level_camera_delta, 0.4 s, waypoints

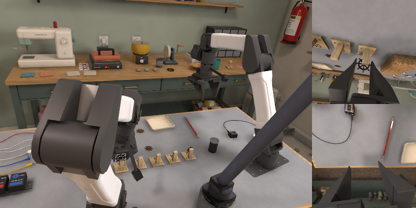R 276 423 931, 1 100 -7, -86 -3 -51, 75. L -75 505 574, -18 85 50, -94 -1 -33, 39. Camera 541, 4 46 89, 100 -8 0

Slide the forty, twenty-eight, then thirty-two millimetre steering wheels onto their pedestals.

L499501504500499500496
